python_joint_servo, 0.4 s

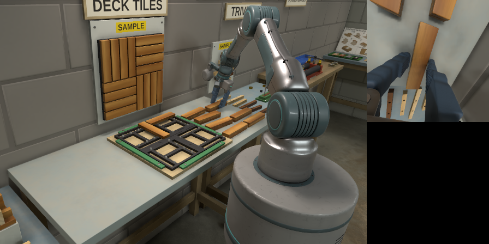R joints 42 55 73 15 41 38, 601 -451 33, 25 -1 -97, 97 0 25, 40. Torso joints 196. Base. Camera -194 740 582, 58 -69 -43, -75 -66 5
arm.servo_j([0.725, 0.967, 1.279, 0.255, 0.709, 0.671])
arm.gripper.move(0.040)
torso.move(0.196)
base.move(0.000, 0.000, 0.000)

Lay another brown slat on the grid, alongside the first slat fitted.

arm.servo_j([0.724, 0.972, 1.274, 0.252, 0.710, 0.675])
arm.gripper.move(0.029)
